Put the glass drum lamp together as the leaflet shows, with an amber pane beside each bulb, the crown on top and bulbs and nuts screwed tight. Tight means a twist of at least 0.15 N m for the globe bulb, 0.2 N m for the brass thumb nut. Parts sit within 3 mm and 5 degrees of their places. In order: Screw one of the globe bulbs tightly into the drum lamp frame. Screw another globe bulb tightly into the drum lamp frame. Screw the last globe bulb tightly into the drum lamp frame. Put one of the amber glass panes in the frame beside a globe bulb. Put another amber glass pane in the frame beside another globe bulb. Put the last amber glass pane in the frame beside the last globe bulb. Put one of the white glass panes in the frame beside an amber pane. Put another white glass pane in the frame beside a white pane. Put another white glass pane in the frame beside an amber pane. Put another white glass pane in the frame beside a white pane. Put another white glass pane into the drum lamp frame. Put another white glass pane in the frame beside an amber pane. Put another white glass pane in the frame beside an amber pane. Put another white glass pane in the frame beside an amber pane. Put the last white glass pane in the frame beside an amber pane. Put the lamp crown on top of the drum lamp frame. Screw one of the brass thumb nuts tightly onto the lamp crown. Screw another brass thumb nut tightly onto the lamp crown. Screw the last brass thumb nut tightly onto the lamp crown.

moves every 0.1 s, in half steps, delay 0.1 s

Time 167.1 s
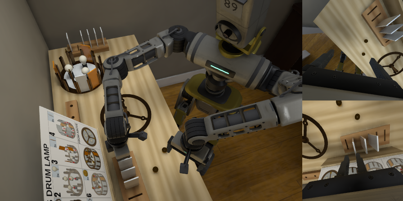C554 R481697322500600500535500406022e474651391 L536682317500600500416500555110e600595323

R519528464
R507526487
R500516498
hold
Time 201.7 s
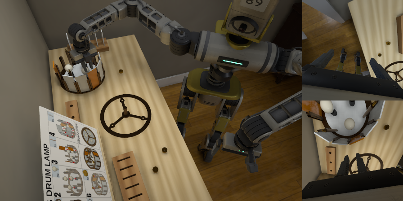C554 R428693433500600500577500564022e481634481 L581682321500600500402500521110e639595350

B474498582
B474498581
B474498580
B475498578
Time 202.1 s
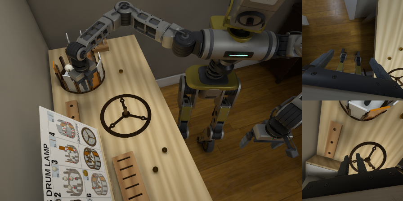C554 R434693404500600500559500581022e473634464 L610682333500600500400500497110e659595375

B476499574
B478499570
B479499564
B481499558
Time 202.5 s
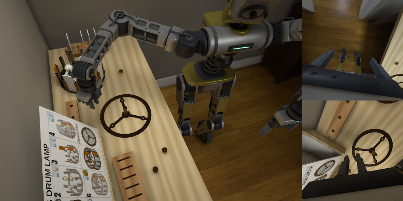C554 R445693379500600500539500592022e470634446 L633682350500600500403500474110e671595402

B484499551
B486499543
R498502500 B489500534
R498500502 L498500500 B492500526
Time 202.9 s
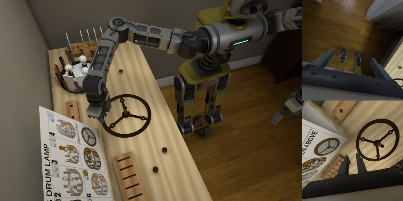C554 R456693364500600500524500597022e471634434 L646682364500600500409500459110e676595422

B495500517
R498500500 L498500498
B496500495
B489500481
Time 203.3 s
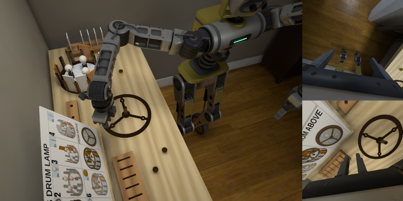C554 R460693359500600500519500598022e471634430 L650682370500600500411500454110e676595429

B481500467
R496500506 L496498502 B473501455
B467502445
B462502436
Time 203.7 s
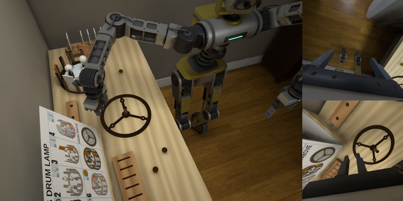C554 R448694378500600500527500596022e466633448 L638682371500600500407500463110e670595428

R500498504 B459503430
R498500502 L498498500 B457503426
B457503426
B458503428
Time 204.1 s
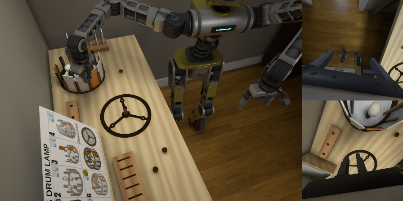C554 R427694425500600500547500589022e459633490 L612682379500600500402500482110e654595428

B461503434
B466502442
B473501452
R502500496 L502502498 B480501463
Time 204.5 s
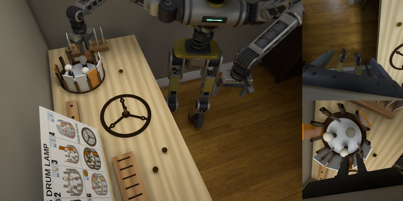C554 R417694475500600499563500577022e461633531 L588682393500600500400500503110e640595431

B487500477
B495500490
R500500496 L504500498 B504500491
B514500479
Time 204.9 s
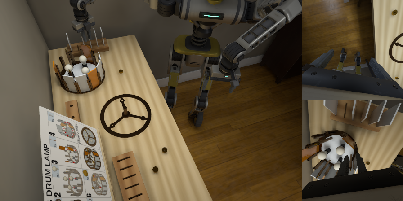C554 R416693494500600499569501572022e464633547 L580682399500600500401500510110e635595433

R500500498 L500502498 B524499463
L496502498 B533498449
R498502500 L496502498 B539498439
B543497432
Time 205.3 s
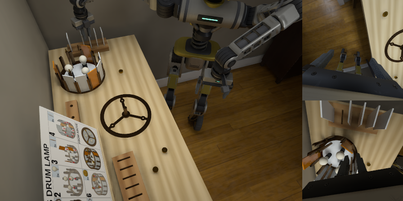C554 R414693500500600500576500565022e467633549 L568682390500600500402500520110e626595419

R500500502 L498500500 B545497428
B545497429
B542497433
B537498441
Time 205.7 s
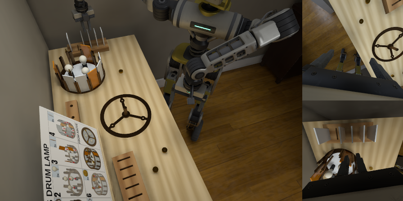C554 R412694517500600500588500547022e474633553 L539682376500600500409500540110e602595392

B530499452
B522499466
B512499481
R500500498 L504498500
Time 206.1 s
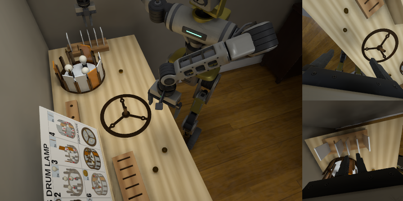C554 R412694528500600500594500534022e480633555 L517682370500600500416500554110e581595377

hold
hold
hold
hold
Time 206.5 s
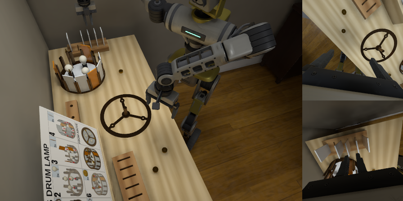C554 R413693529500600500594500533022e480633555 L516682370500600500416500554110e580595376

hold
hold
R484500495
R463500489
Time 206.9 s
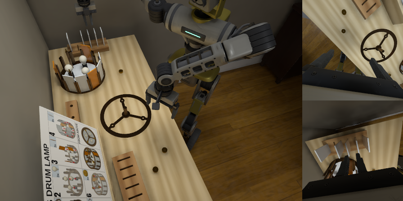C554 R412694529500600500594500533022e480633555 L516682370500600500416500554110e580595376

R434504479
R412510472
R401518469
R402524471
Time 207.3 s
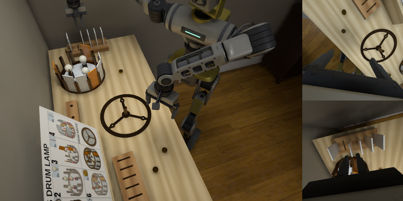C554 R397695524500600499594500533022e468635548 L516682370500600500416500554110e580595376

R416528474
R434528479
R455520487
R471514494
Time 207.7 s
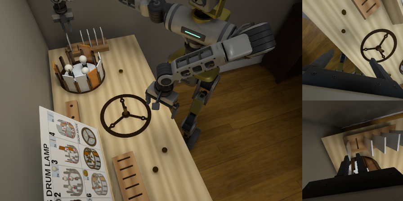C554 R380701519501600499594500533022e452640532 L516682370500600500416500554110e580595376

hold
R496502498
hold
R500500500
hold
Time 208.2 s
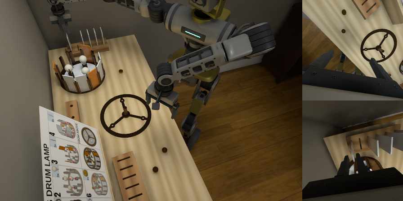C554 R378702518500600500594500533022e449642528 L516682370500600500416500554110e580595376

hold
hold
R500516500
R498532500
R498544500
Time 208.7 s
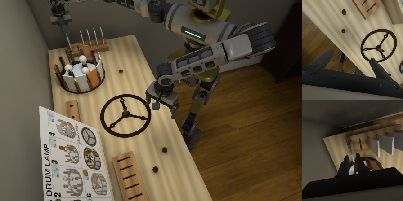C554 R378704519500600500594500533022e449642528 L516682370500600500416500554110e580595376

R500546500
R500536500
R500522500
R500510500
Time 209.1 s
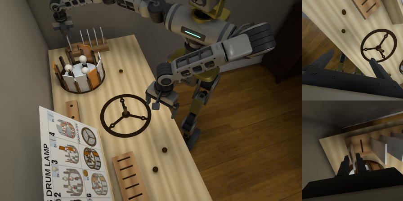C554 R378713519500600500594500533022e448644526 L516682370500600500416500554110e580595376

hold
hold
R500500500502500500478
hold
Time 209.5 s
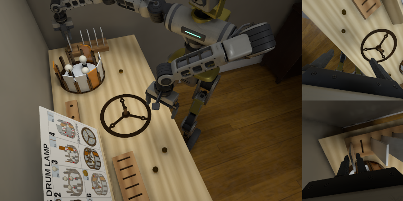C554 R378713519500600500594500533021e448644526 L516682370500600500416500554110e580595376

hold
hold
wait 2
R500482500
R500462500
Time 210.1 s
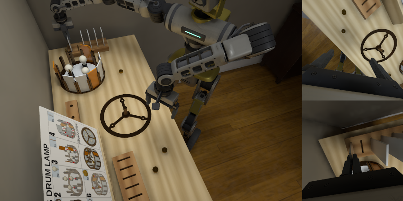C554 R378713519500600501594500533005e448644526 L516682370500600500416500554110e580595376

R500442498500504500500
R501428492500508500500
R502426478500520500500
R503432462500536500500
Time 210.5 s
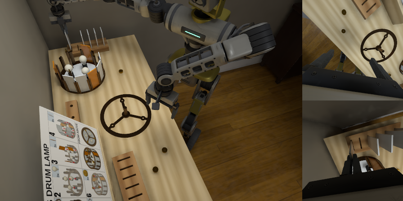C554 R378700517500600501596500528005e449642527 L516682370500600500416500554110e580595376

R504442446500552500500
R505452433500564500500
R505460427498568500500
R505466429498568500500
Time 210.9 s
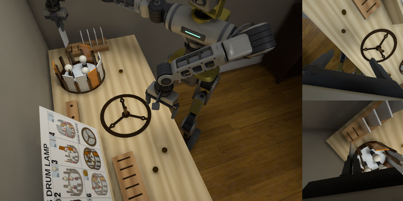C554 R379688505500600501599500488005e448642525 L516682370500600500416500554110e580595376

R505474433500564500500
R506482439500558500500
R504496452500548500500
R503510464498536500500
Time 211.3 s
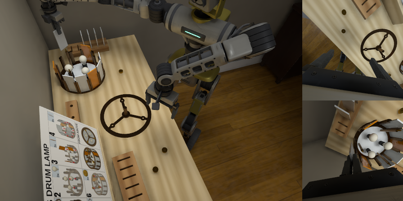C554 R380683491500600500584500445005e445642520 L516682370500600500416500554110e580595376

R503518480498520500500
R501518492500508500500
R500512500
R500504500
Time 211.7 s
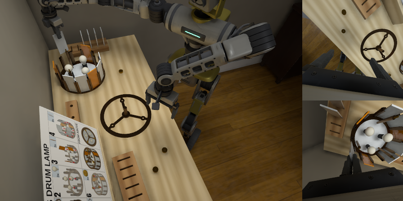C554 R380686487500600500576500435005e444643519 L516682370500600500416500554110e580595376

hold
hold
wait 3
R500512500
R500524498
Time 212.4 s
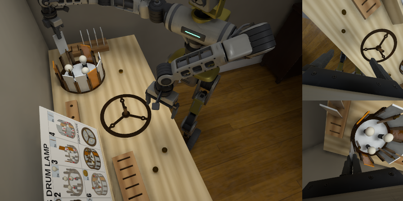C554 R380687487500600500576500435005e444643519 L516682370500600500416500554110e580595376

R500528498
R500526500
R500526500
R500532500
